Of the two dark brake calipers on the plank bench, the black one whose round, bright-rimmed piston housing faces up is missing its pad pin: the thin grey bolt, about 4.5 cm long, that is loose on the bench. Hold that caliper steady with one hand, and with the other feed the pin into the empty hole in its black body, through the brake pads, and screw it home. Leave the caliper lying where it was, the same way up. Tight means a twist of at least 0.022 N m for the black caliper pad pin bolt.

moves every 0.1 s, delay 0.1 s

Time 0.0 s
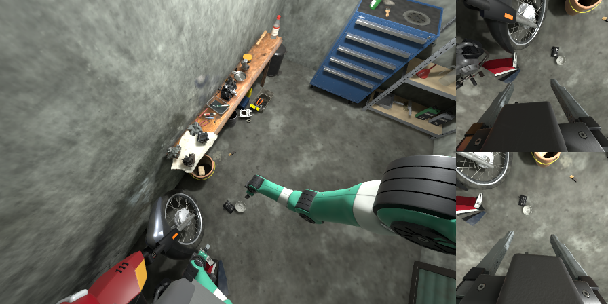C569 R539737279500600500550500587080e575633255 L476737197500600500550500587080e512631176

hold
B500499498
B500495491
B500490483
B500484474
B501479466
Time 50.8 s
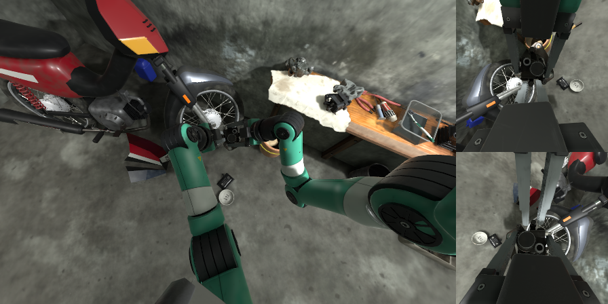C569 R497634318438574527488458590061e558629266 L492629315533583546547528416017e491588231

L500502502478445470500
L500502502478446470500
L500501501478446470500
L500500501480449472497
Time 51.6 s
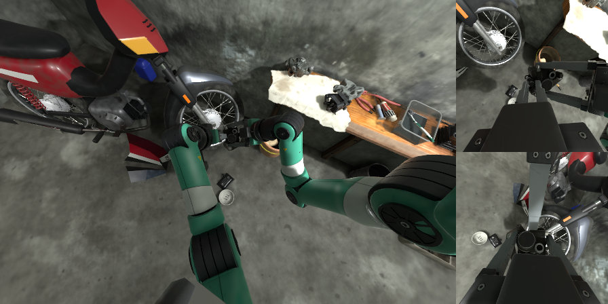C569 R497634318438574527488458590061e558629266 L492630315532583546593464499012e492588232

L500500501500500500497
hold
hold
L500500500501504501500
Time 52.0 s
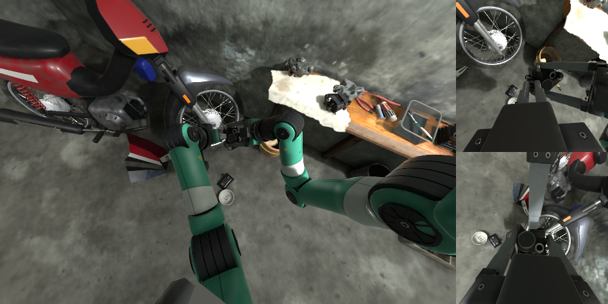C569 R497634319439574527488458590061e558629266 L492630315532583546593464499011e492588232

L500500500508520510500
L501500500515538520500
L500500501520550527500
L501500501521554529500
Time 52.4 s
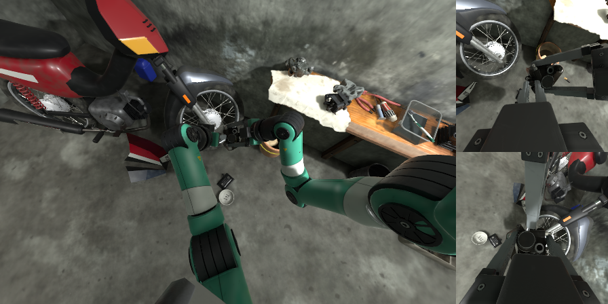C569 R497634318438574527488458590061e558629266 L492630315533583545590487459011e491588232

L501500501522554530500
L501500500522554530500
L501500500522555530500
L501500500521555530500
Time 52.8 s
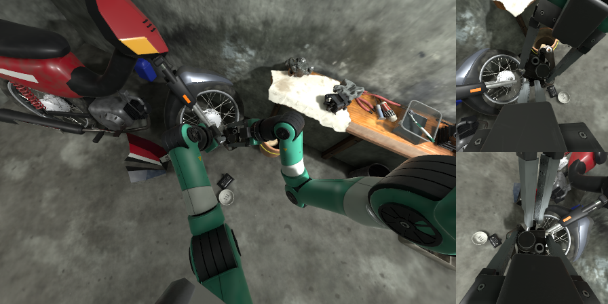C569 R497634318438574527488458590061e558629266 L492630315532583546540532414010e492588232

L500500501521555530500
L500500500521554530500
L500500500522554529500
L501500500522555529500
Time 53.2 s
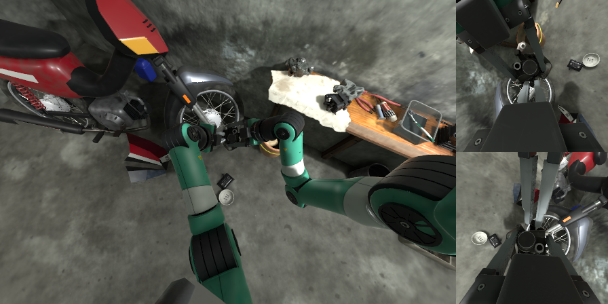C569 R497634318438574527488458590061e559629266 L492630315532583546463555425010e492588232

L500500500521555529500
L500500500521555530500
L500500500522554530500
L500500500522555530500
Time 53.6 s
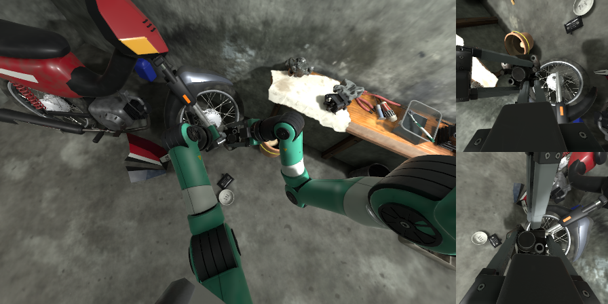C569 R497634318438574527488458590061e558629266 L492630315532583546410542486010e492588232

L501500500521555529500
L500500501521555529500
L500500501521554529500
L500500500522554529500
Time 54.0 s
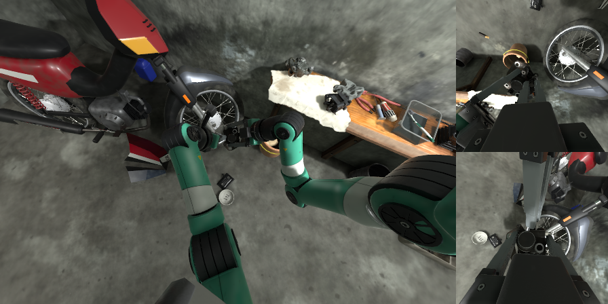C569 R497634319438574527488458590061e558629266 L492630316532583545417501556010e491587232

L501501500522555530500
L501501500521555530500
L501500501521555530500
L501500501521555529500
